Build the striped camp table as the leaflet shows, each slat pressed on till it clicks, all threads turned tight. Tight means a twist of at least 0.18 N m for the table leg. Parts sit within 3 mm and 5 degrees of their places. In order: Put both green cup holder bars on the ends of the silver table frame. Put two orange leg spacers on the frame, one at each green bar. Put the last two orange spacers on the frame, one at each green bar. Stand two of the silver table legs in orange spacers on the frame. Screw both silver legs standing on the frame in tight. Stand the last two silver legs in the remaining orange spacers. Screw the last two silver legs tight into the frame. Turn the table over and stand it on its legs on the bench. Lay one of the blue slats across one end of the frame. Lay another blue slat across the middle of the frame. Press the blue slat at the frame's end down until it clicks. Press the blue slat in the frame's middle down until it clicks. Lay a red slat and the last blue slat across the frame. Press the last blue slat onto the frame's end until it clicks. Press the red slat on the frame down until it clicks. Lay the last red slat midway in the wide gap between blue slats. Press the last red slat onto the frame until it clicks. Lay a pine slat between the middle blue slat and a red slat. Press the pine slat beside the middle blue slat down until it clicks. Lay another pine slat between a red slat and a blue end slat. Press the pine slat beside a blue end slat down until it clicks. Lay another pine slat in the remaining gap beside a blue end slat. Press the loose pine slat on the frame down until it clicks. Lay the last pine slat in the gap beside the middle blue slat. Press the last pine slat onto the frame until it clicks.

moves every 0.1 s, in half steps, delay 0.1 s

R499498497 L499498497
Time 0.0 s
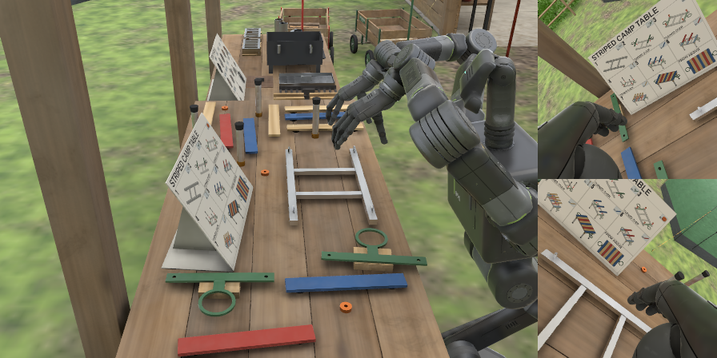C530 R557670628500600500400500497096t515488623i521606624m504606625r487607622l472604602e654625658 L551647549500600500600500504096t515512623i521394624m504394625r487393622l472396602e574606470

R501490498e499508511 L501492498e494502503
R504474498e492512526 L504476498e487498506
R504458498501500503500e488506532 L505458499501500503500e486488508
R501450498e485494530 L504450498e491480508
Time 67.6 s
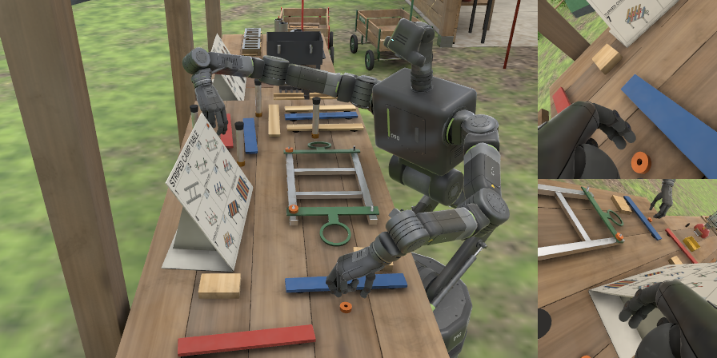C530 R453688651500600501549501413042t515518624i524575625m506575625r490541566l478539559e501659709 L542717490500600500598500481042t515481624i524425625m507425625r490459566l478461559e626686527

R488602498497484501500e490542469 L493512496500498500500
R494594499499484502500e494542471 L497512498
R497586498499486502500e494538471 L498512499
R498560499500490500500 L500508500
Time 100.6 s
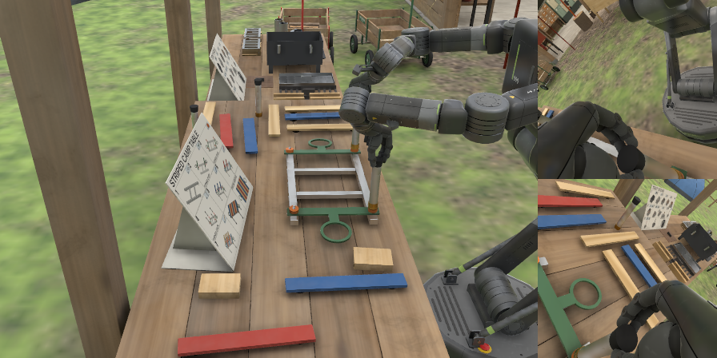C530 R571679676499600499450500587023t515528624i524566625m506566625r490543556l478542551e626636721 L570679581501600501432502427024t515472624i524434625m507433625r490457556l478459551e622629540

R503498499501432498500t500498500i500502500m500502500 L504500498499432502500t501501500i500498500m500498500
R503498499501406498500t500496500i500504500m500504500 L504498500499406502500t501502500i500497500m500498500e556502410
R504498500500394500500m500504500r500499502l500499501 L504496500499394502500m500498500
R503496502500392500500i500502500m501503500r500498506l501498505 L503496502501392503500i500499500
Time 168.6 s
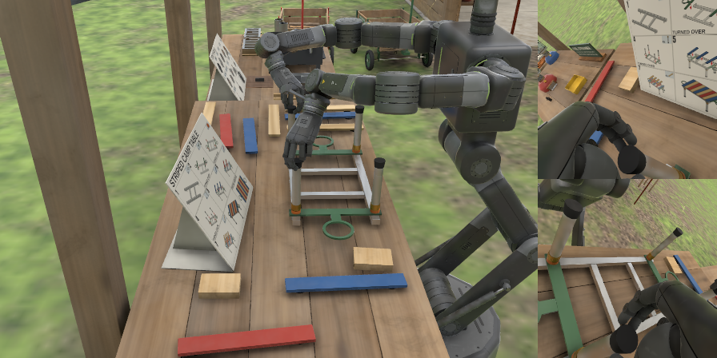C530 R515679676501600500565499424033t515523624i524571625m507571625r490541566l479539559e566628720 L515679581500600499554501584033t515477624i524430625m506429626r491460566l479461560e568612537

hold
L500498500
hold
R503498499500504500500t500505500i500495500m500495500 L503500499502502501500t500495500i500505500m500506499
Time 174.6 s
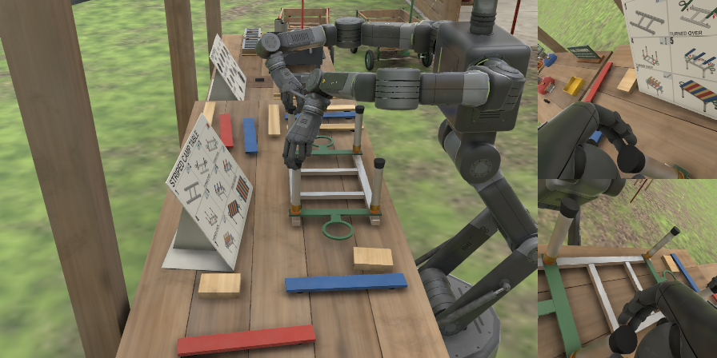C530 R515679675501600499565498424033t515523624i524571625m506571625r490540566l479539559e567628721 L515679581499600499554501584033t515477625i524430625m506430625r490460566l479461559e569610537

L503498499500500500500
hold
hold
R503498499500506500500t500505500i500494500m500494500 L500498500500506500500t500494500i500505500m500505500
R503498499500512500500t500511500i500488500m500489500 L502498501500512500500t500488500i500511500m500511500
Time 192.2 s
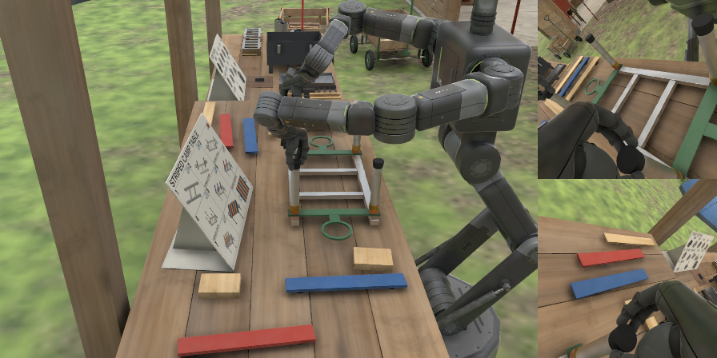C530 R515680676500600501430500571026t516526625i524567625m506567625r490543556l478542551e569616724 L514680580500600500452500412026t515474624i524433625m506433625r490457556l478458551e568627535

R503498502498394499500t499497499i500504500m500504500 L504496500501394503500t501503500i500496500m500497500
R502498501498394499500m500503500 L502498501502396501500m500497499e561478426
R499498502499404502500t500497500i500501500m500501500r500500501l500500501e553498556 L499498502502406501500i500499500e548460449
R499498502499418502500r500498504l500499501 L500498500500418500500t500501500r500501501l500501501
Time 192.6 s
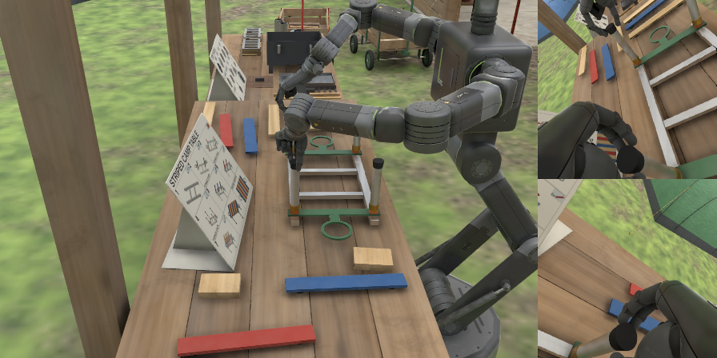C530 R515680676501600501400500502032t515524624i524571625m506571625r490543556l478542551e580615740 L514679580500600500527499404032t516476624i524430625m506430625r490457556l478458551e581624517

R502498501498424499500r500499503l501498505e529496526 L502498501500424500500r500500503
R502498501498428499500r500498507l501497505 L503500499502428501500t499501500i500499500r500501504l501502505
R502496501497434501500m500501500r500499505l501499505 L503498502502434501500i500499500r500503505l501501504
R502498501499436502500r500499505l500500504 L504498500500436500500r500502506l501501506e502484501
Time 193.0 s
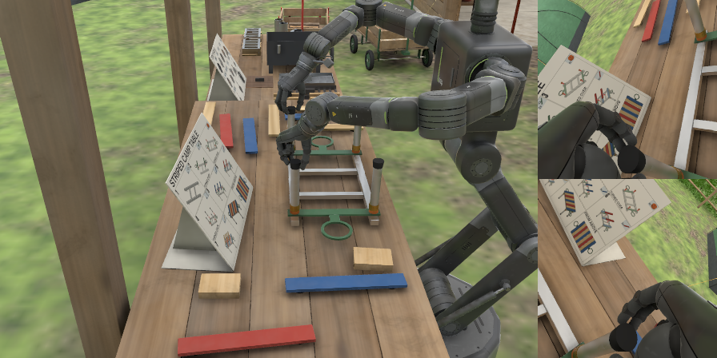C530 R515680676501600500414501449033t515522624i524571625m506570625r490541562l479539556e586614746 L514680580500600500574500432033t516477624i524430625m506429625r490458559l478460554e587614512

R500498500499432502500i499500500 L502496501500432500500
R501498498500430500500l500500502e486544492 L500498500500428500500r500499503l500501503e493498505
R501498498500426500500r500500501e478556483 L500496500500426500500r500500502
R503500499500418500500 L500498500500418500500l500500501
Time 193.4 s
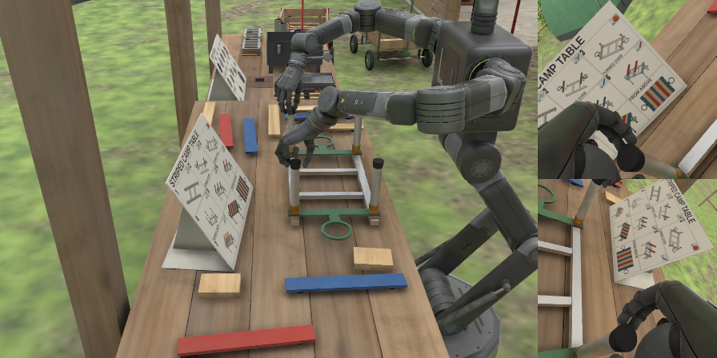C530 R515680676500600500449500414034t515522624i523571625m506571625r490540566l478539559e586620746 L514680581500600500597500477033t515477624i524429625m506429625r490459565l479461559e586612513

R503498499500404500500 L499496502500404500500
R503498499500396500500 L502502501500396500500
R503496499499392502500 L500498500499392502500e443500580
R503498499499400502500e438500416 L503498499500400500500
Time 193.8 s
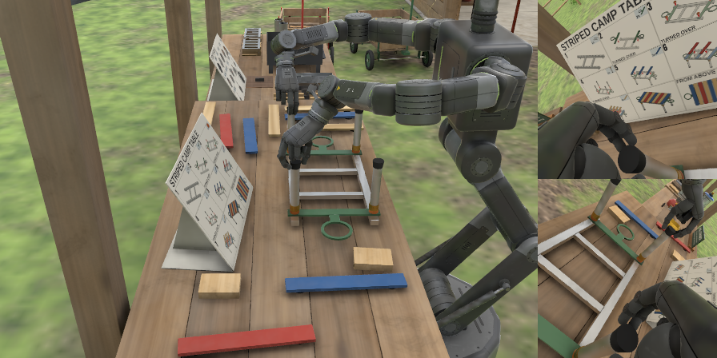C530 R515679676500600500519500402034t515522624i523571625m506571625r490540566l479539559e576628736 L514679581500600501588500547033t515477624i524429625m506429625r490460566l478461559e577612523

R503496499502420501500 L505496499498420499500
R501490498502446501500 L503494499498446499500
R504500500503474499500 L505502499499474497500
R503498499
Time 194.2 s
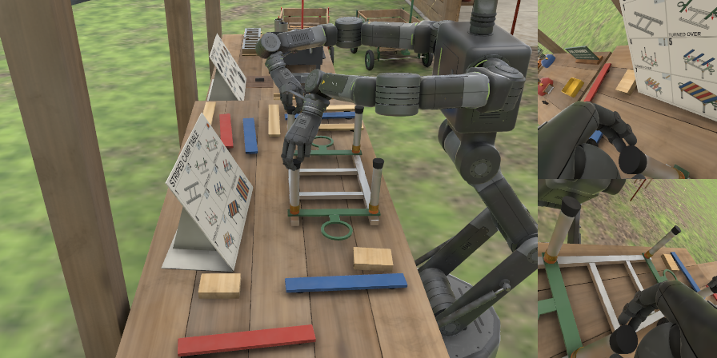C530 R515680676500600499565499424034t515522624i523571625m506571625r490540566l479539559e567628722 L514679581500600500554500584033t515477624i524429625m506429625r490460566l478461559e569612536

L503498499500500500500
R503496499
R503498499502504501500t500505500i500495500m500496500 L502498501500504500500t500495500i500505500m500504500
R503498499502508501500t500511500i500489500m500490500 L503498499500508500500t500489500i500510500m500510500
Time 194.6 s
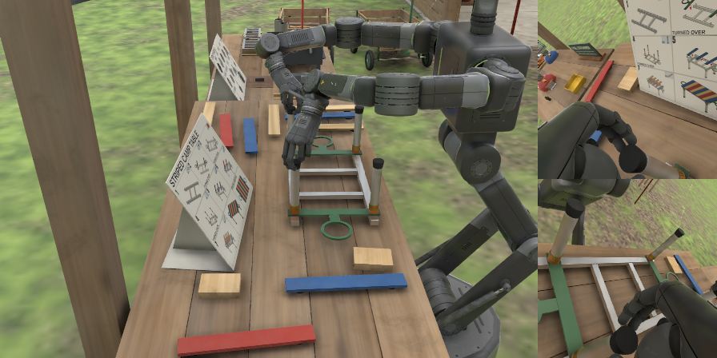C530 R515679676500600500565500424033t515522624i523570625m506571625r490540566l479539559e566628720 L514679581500600500554500584033t515477624i524429625m506429625r490460566l478461559e568613537

R502498501500512500500t500511500i500489500m500489500 L501498498500512500500t500489500i500511500m501511500
R503498499499514502500t501506498i500499499m500499499r500500499 L503498499500514500500t500496498i499501499m500499499
R503498499499522502500t502518494i499495497m499495496r500500497l500500498 L503498499502522501500t501485495i498505497m500502497r500500497l501500498
R502498501500538500500t504529488i498490495m499489494l501500497 L502500501500538500500t501475490i498510495m499507495
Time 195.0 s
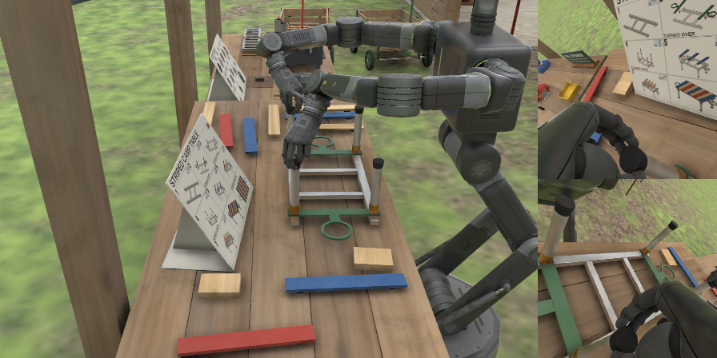C530 R515679676499600500558500418024t514526625i524564626m506566626r490540566l479539559e567628723 L514679581500600500561500579024t516473625i524433626m506434625r490460566l478461559e569612535

R503498499500562500500t505529489i498488496r500500497e534494554 L501498498500562500500t501472489i498514495m500511495r500500497l501500497
R504496498499586502500t506529489i498485495m500484494r500500497l501501497 L502496497502586501500t501472489i498517495m500512496r500500497
R505496496499588502500r500500497 L504494498502590501500t500474490l501500498e546500436
R504496498497566501500r500500497l500500498 L503494499499566502500r500500497l500500498
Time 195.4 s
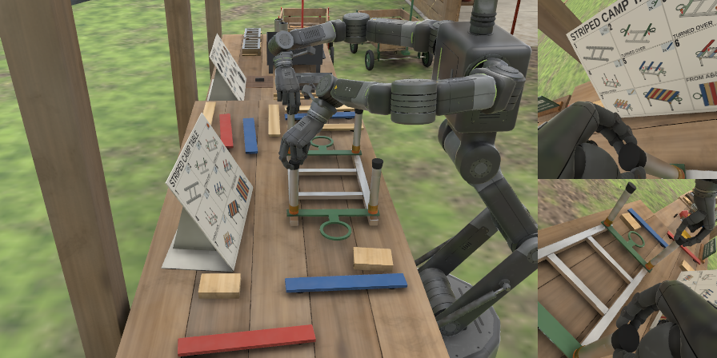C530 R515680676500600500511500401021t512529624i524563625m507567625r490540562l479540556e575627734 L514680580500600500592500540021t519470624i523432625m506435624r490460562l479461556e575612525

R501496498497544501500t509529489i497487496r500500497l500500498 L502496501501544503500t496474490l500500498
R500500500500484500500 L502500501501484498500t494474490r500500497l500500498
Rt512530488i497488496r500501498l500501498 L502498501501468498500
L500498500t494474490r500499498l500499498
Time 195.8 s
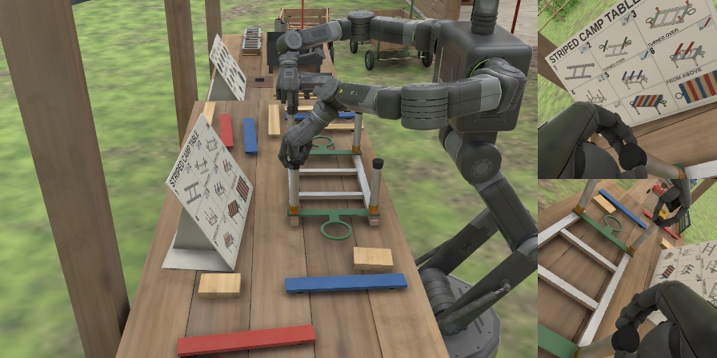C530 R515680676499600500500500400021t512529624i524563625m507567625r491540558l479540553e579627739 L514680580500600500596500529021t519470624i523432625m505435624r490460559l479461553e579613520

hold
R503498499502500501500t509530488r499501499l500501499
R503498499502502501500 L503498499500502500500t495473489r499499499l500499499
R503498499500508500500 L503498499500508500500
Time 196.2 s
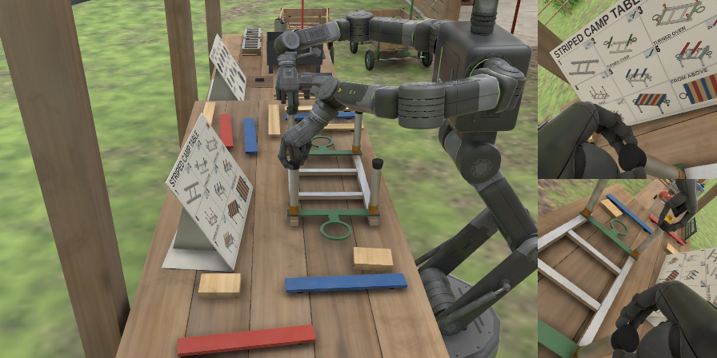C530 R515680676499600500501500400021t513529624i524563625m507567625r490541557l478541552e578627738 L514680580500600500595500530021t518470624i523433625m505435624r490459557l479460552e578613521

R503498499500514500500t510530488i497486495r500501499 L503498499500514500500
R503498499500514500500 L503498499500518500500t494473489r500499499l500499499
R503498499500512500500 L503498499500518500500
R502498501500510500500 L503498499500514500500e506496494
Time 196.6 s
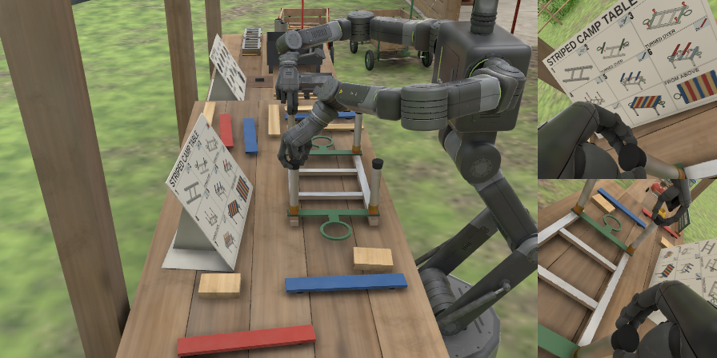C530 R515680676499600500494500400021t512529624i524563625m507567625r490542556l478542551e579627739 L514680580500600499598500520021t519470624i523433625m505435624r490458556l478458551e579613520

R502498501500508500500 L503498499500510500500
Rt512530488m498484493r500501499
Lt492474489i499517495r500499500
hold
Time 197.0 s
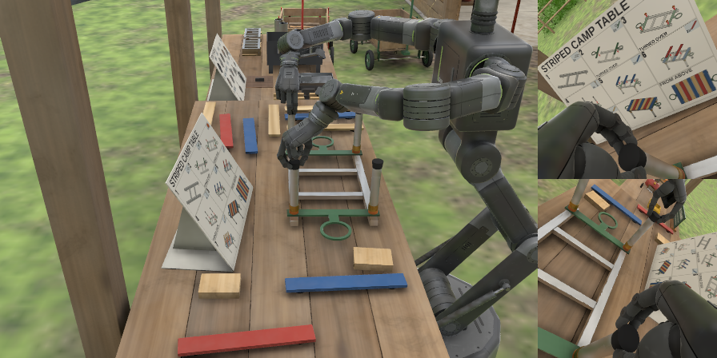C530 R515680676500600500490500401021t513529624i524563625m507567625r490543556l478542551e580627740 L514680580500600499599500515021t519470624i523433625m505435624r490458556l478458551e580613519

hold
Lt495478492i498512497m500508497
Lt494487497i499503501m501504499r500502503l500501501
Rt513530488 Lt493507502i501484503m501493502r500506522l503507508
Lt495528502i499472501m500478502r498486555l503503536
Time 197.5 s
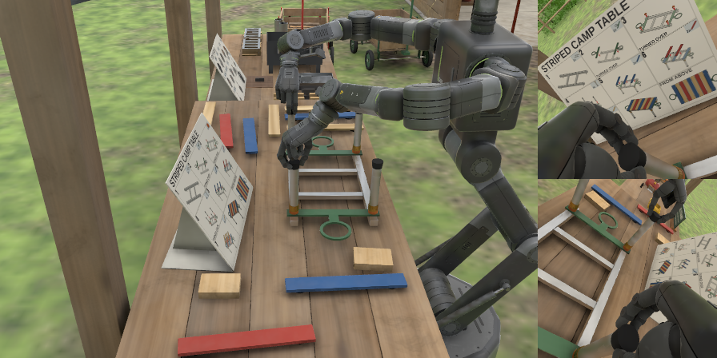C530 R515680676500600500490500401021t513529624i524564625m506567625r490543556l478542551e580627740 L514680580500600499599500515023t518470624i524431627m505434625r490459558l478459551e580613519

Lt499537500i497467498m499462501r494447561l498475555
Lt503530498i496478496m498469499r497438541l490435542
Lt502518497i498489497m499482498r500455511l492441517
Lt501509498m499494499r502482499l496461494
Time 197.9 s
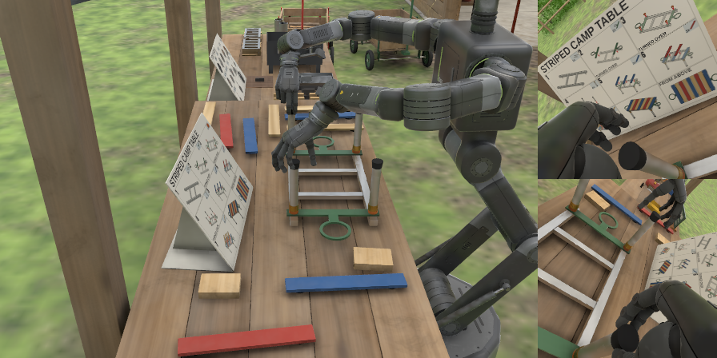C530 R515680676500600500490500401021t514529624i524564625m506566625r490543556l478542551e580627740 L514680580500600499599500515093t515505625i522397625m504398626r486409624l473420610e580613519

Lr501489498l500487495
Rt511529489m500486495 Lm500499500l500493496
Rt509520493i498492498m500492497r500500501
Rt507506500i498508503m500499499r500495508l501498503 Ll500498499
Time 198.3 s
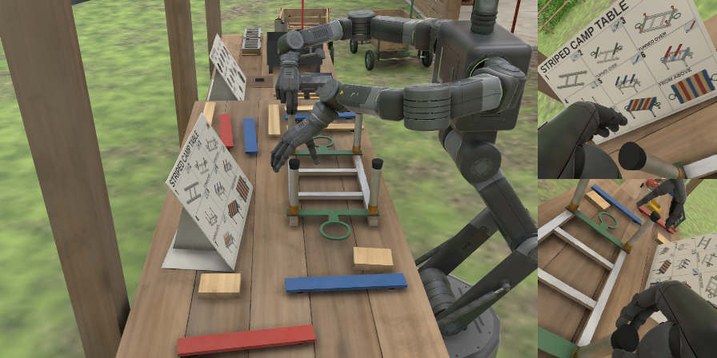C530 R515680676500600500490500401021t514529624i524564625m506567625r490543556l478542551e580627740 L514680580500600499599500515096t515512623i521395624m504394626r488394622l472398604e580613519

Rt503482503i499526503m499518502r499498538l504493521
Rt499463500i498537499m499530500r496534563l501508547
Rt497463498i498528497m498529501r496561555l494545552
Ri498517496m499518500r498563525l490565530
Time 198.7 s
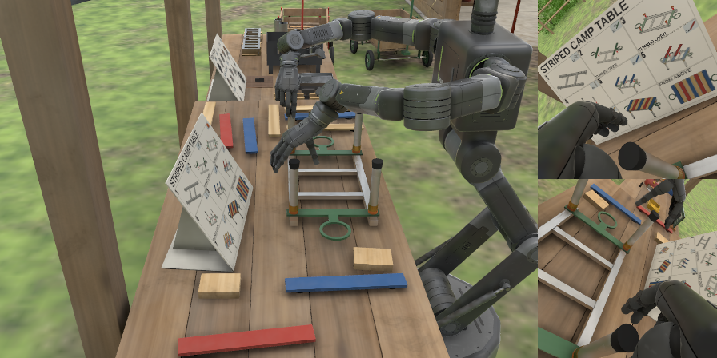C530 R515680676500600500489500401073t516504627i523595627m505589626r488554611l479538589e580627740 L514680580500600499599500515096t515512623i521395624m504394626r488394622l472396602e580613519

Rt500490497m499512499l494554503
Rr501515498
Rl500509495
R503492499t500509501i500492501m500495499r500495499l500494503 L503492499t500491501i500508501m500505500r500504500l500503502
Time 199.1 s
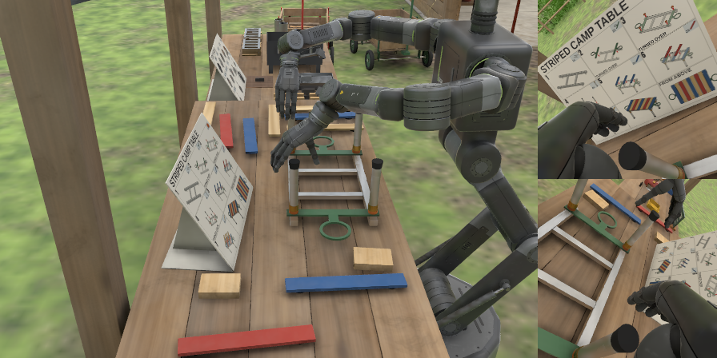C530 R515680676500600500489500401096t515489623i521605624m504605626r487605622l473601604e580627740 L514680580500600499599500515096t515512623i521395624m504394626r488394622l472396602e580613519

R503482499t500515502i500486501m500489500r500489500l500489505 L503482499t500485501i500514501m500510500r500510500l500508504
R505466496499504497500t500516501i500486500m500488500r500489500l500489504 L504468500504498498500t500485501i500514501m500511500r500511500l500509505
R508450493495512488500t500513500i500489500m500487500r500489500l500495502 L506454501508494493500t499488500i500511500m500511500r500511500l500508504
R513440489492522474500t500505500i500495500m500489500r500489500l500496501e496474495 L510450503512488486500t499494500i500504500m500511500r500511500l501508503
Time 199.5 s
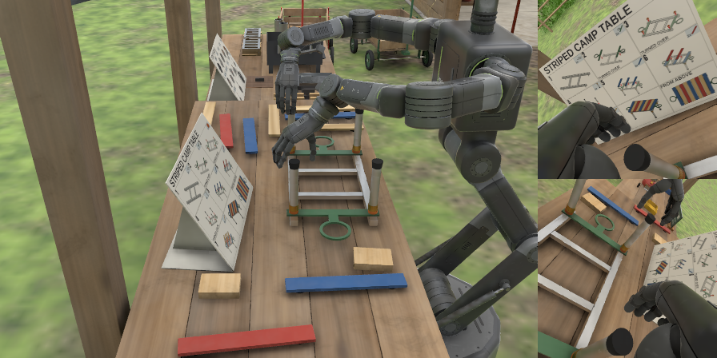C530 R516675675501600499487500401073t515504624i521590625m504594625r487595622l473589609e580626741 L514675580502600501599498516075t516497624i521410626m504405626r488404622l472404607e581611518

R519442483487536463500t500503500i500495500m500495500r500496500e500476500 L517456503519480479500t500495500i500503500m500505500r500504500l501504502
R523446481485546454500t500503500i500499500m500501500r500496500l500498500e502482504 L524464502525476473500i500503500m500505500r500504500l500504501e507490495
R525452484484550447500t500509500i500497500m500501500e506490506 L533474498528472468500t500496500i500501500m500500499r500503500l500504501e513492489
R523446483482550446500t500501500m500499500e508488507 L540468495531470467500t500489500i500505500m500503500r500504500l500502500
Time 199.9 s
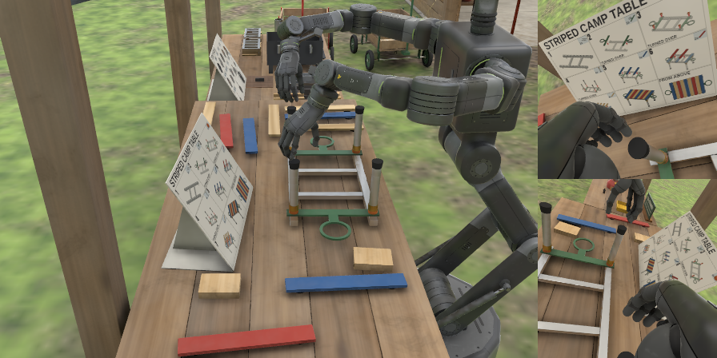C530 R521663672528595485459498409062t515510624i521585625m504588625r487586622l473587609e581621741 L519667582517597518593478529062t515491624i521415626m504413626r488412622l473413610e582609517

R526456487483550444500i500499500m500497500e513492514 L553476489531466462500t500499500i499500500m500501500
R527458493485550445500 L564478481531462458500t500503500i500501500m500502500l499497499
R529472498486548444500t500498500 L579492474530460452500i500499500
R528472500486546444500m500499500 L584492470528458451500e547510458
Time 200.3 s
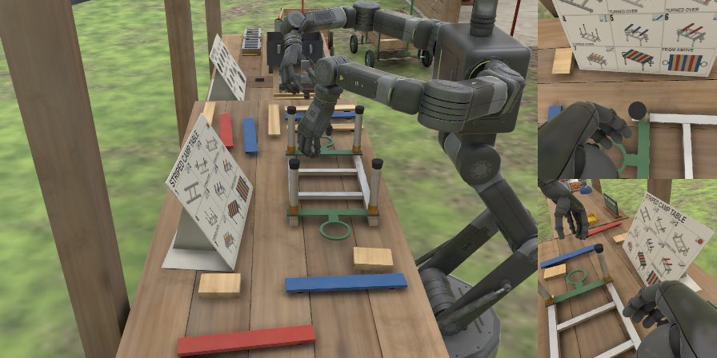C530 R527653669554574459430512430059t515510624i521584625m504585625r487585622l472587609e584619744 L531662580535581546572445543058t515489625i521416626m504415625r488415622l473417611e588610512

R528494504487544442500 L589510466526458450500
R524506507487544442500 L588520463524456449500
R520516509486542439500 L580530465521458452500
R517518510487542437500 L573534468519462455500
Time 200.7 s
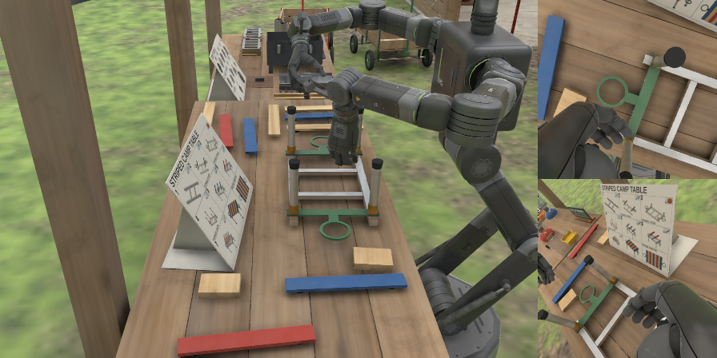C530 R532652669561543434421539452060t515510624i521584625m504584625r487585622l472587609e590620749 L550663574540556573532417546060t515490625i521416626m504415625r488415622l473417611e599614502

R515524511487540437500 L568538470517464459500
R512530511487540437500e527528518 L563540471514466460500
R508532514486538436500e530540517 L558540475514466460500
R504532516486536436500e529542514 L554538478513468461500
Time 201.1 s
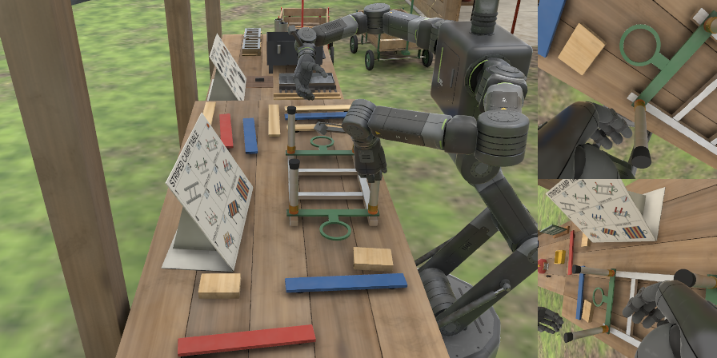C530 R534656670550508414436570469060t515510624i521584625m504584625r487585622l472587609e596625753 L563671568532534588492408539060t515490625i521416626m504415625r488415622l473417611e612620496

R503536518487534435500e522536510 L550540478513468461500
R502540517487532435500e523536508 L544540479513470461500
R500544516488532433500e524544507 L540540482511470460500
R498544520486532432500e525546505 L539540483510470462500
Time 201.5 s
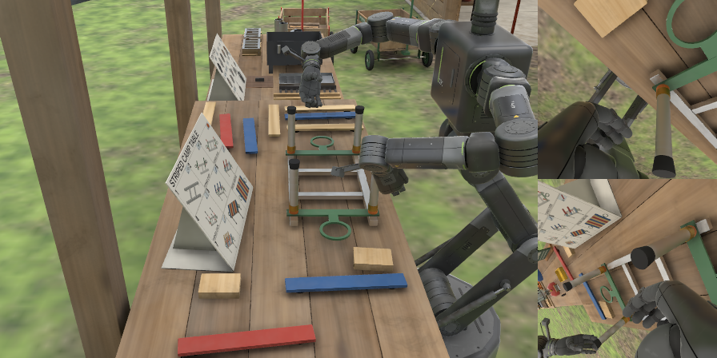C530 R534663673523480405469591473060t515510624i521584625m504584625r487585622l472587609e602633756 L573679564517518597458412523060t515490625i521416626m504415625r488415622l473417611e622624492

R498548520486530432500e524548502 L537542487510472462500
R495550520486528432500e522546499 L532540488510472462500
R495552518485528434500e521550496 L528540491511472465500
R495554518483526433500e520550493 L526540494509472464500
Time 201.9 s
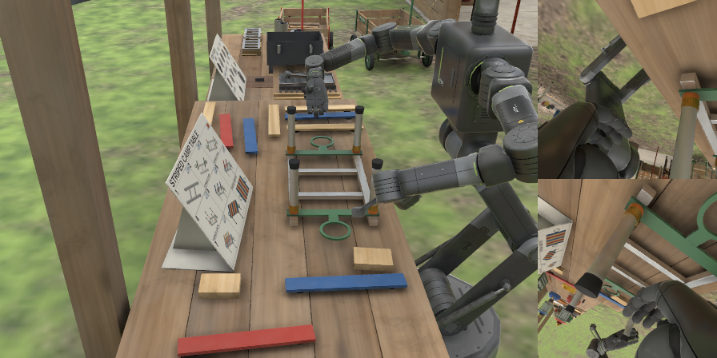C530 R531673678488467406510593466060t515510624i521584625m504584625r487585622l472587609e607643756 L580688561499507600431427505060t515490625i521416626m504415625r488415622l473417611e628627491

R493556517484524431500e522552490 L522538499510474462500
R491554516484524431500e518554485 L515536506509476464500
R489554512482524430500e515556481 L509534512509476464500
R486550508481522432500e510554478 L502530517509476464500
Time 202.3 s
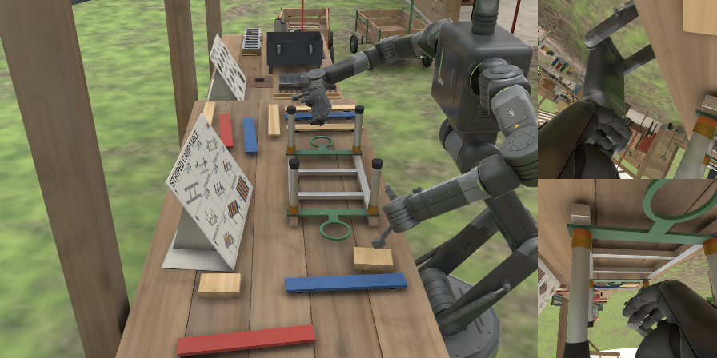C530 R528686681454471416546573450060t515510624i521584625m504584625r487585622l472587609e611654754 L583696562481503598415449485060t515490625i521416626m504415625r488415622l473417611e628629492

R485544503482520434500e507548476 L493522524510478467500
R484536500485518441500e499534481 L485514526508480470500e490528506
R485530498487516446500 L481506529506484473500e504540505
R486522497487514454500 L481502526507486476500e511542504
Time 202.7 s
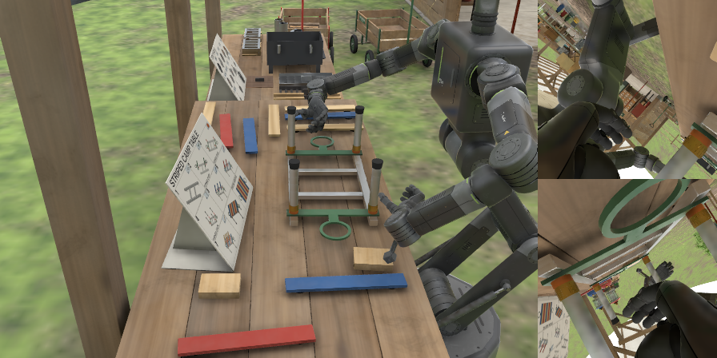C530 R524696682433489427565539435060t515510624i521584625m504584625r487585622l472587609e612664750 L581700567466503594409473468060t515490625i521416626m504415625r488415622l473417611e624634493

R487516495487512458500 L477496524506486478500e510542506
R489512496489508466500 L479496520505488482500e509532505
R490506497493506475500 L484494516504492489500e507522504
R495504497496504486500 L490496510502496492500e503512502
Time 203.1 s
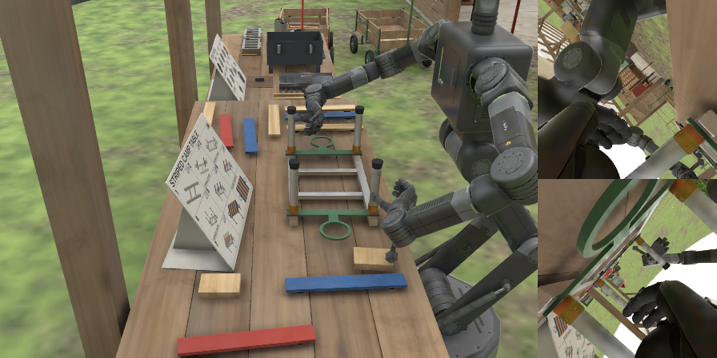C530 R521700682426503432567514427060t515510624i521584625m504584625r487585622l472587609e610666748 L576700571458505591410488459060t515490625i521416626m504415625r488415622l473417611e626642494

R498502499499502495500 L495498504e502506501
hold
R502498501500500500500
hold
hold
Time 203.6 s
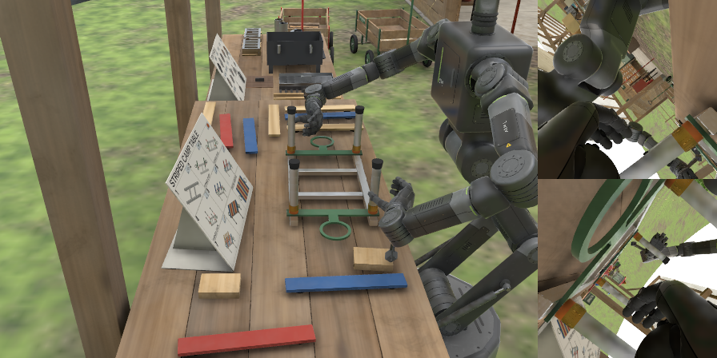C530 R521700681426506434567510426060t515510624i521584625m504584625r487585622l472587609e610666748 L575700572457505590410491458060t515490625i521416626m504415625r488415622l473417611e627644494

hold
R497500501 L499500502
R497502501 L496500502
hold
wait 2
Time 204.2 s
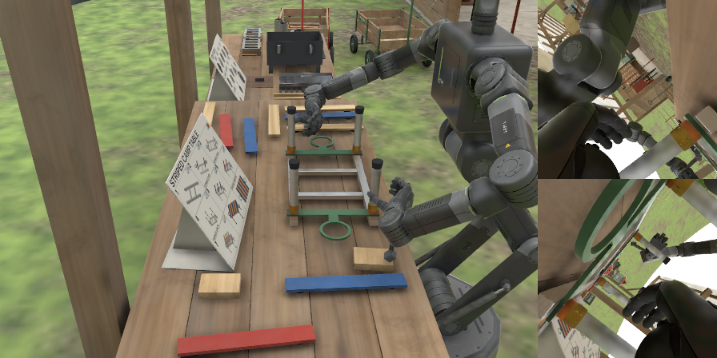C530 R521701682426506434567510426060t515510624i521584625m504584625r487585622l472587609e610666747 L574700572457505590410491458060t515490625i521416626m504415625r488415622l473417611e626644494

R492498491t500504500i500495500m500496500r500496500l500496500 L494500510t500496500i500504500m500504500r500504500
R480500479500502500500t500505500m500495500r500495500l500495500 L485500526t500495500m500505500r500505500l499502498
R463500467i500495500m500495500r500495500l500495500 L476500542i500504500m500505500r500505500l499504498
R454502460t500504500i500495500m500495500r500495500l500495500 L471502555t500496500i500505500m500505500r500505500l500505498
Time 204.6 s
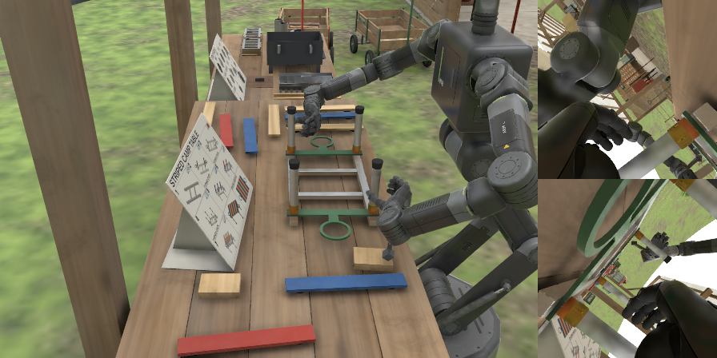C530 R519701679425506434566510426053t515512624i521580625m504581625r487582622l473583609e608667746 L573700575457505590410491458054t515487625i521419626m504418625r488418622l473417611e625645495

R450502455t500504500m500496500r500495500l500496500 L470502561t500496500i500505500m500505500r500504500l500501499
R450502458t500499500i500499500m500499500 L471502559t500498500i500502500m500501500l500501500
R458502464t500507499i500496499m500498499 L477502549t501488498i500507499m500503499
R469500470t500502500i500499500m500499500 L483502538t500498500i500502500m500501500
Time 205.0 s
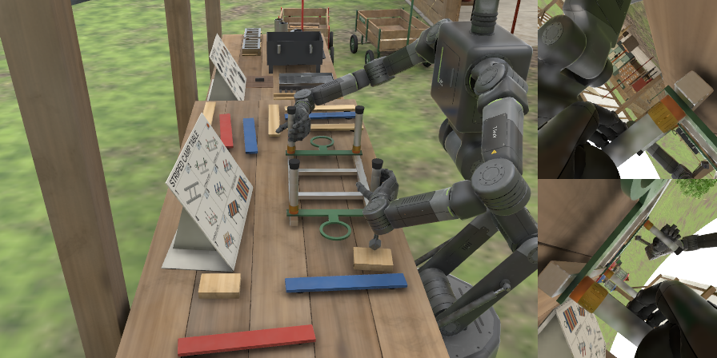C530 R508701670425506434566510426045t515516624i521576625m504577625r487576622l472578609e598670737 L566701587457505590410491458044t515483625i521424626m504424625r488423622l473421609e618652499

R480498482t500506500i500497500m500498500 L490500526t500491499i500506499m500504500
R489498491t500499500i500501500m500500501 L496498516t499505501i500497500m500500501
Ri500501500
R501500498t500498500 L501498503
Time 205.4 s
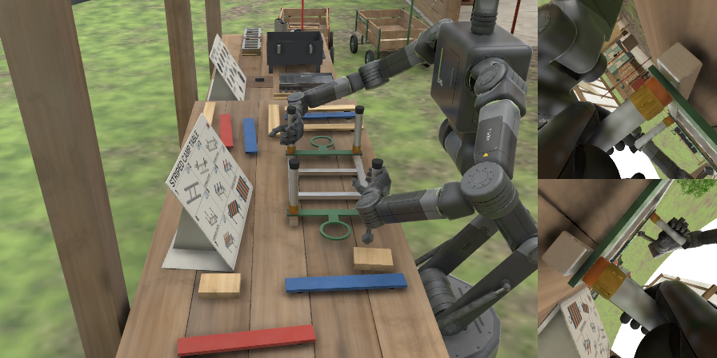C530 R503702666425506434566510426039t515520624i521573625m504575625r487576622l472578609e593671732 L563701593457505590410491458034t515476624i521428625m504426625r488424622l473422609e615655501

Lt500502500
hold
R502498501
hold
L503498499
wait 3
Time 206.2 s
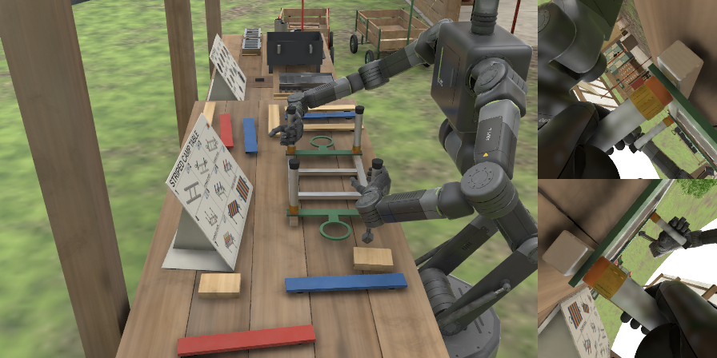C530 R503702665425506434566510426042t515518624i521575625m504576626r487576622l472578609e593671732 L563701593457505590410491458042t515482625i521425625m504425626r488424622l473422609e615655501

Li501506501m499507501r499508501l499511500
Li501513498m499512496r498512497l499512500
Li501513498m500512496r499512497l500512499
Li501513497m501512495r500512496l501511498
Li500512496m501511495r501511495l502510498
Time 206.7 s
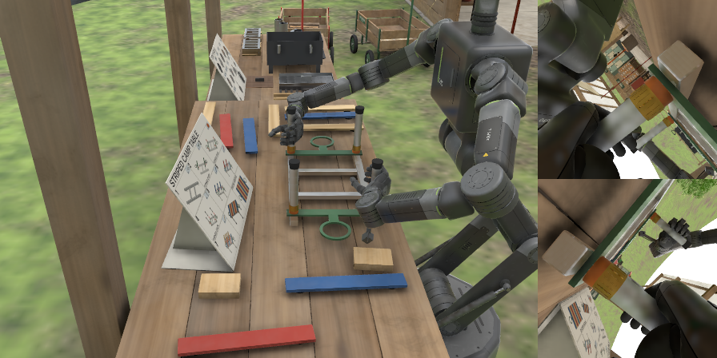C530 R503702665425506434566510426042t515518624i521575625m504576626r487576622l472578609e593671732 L563701593457505590410491458031t515482625i522436624m504436623r486435620l472434609e615655501

Li499512495m501511494r502511495l503510497
Li498511495m500511494r502511494l504509496
Li498511494m500510493r502510494l504509496
Li499511494m500510493r501510493l504509495
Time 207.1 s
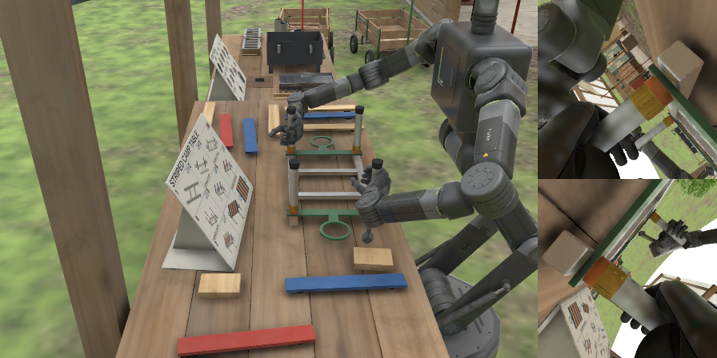C530 R503702665425506434566510426042t515518624i521575625m504576626r487576622l472578609e593671732 L563701593457505590410491458016t515482625i521451619m505450616r488449614l475447605e615655501

Li499510493m501509492r501509493l503509495
Li500509493m501508492r501509492l503508494
Li500506495m500508492r501508492l503508494
Ri500493500m500493499r500493500l500493500 Li499503496m500507491r501508492l504507494
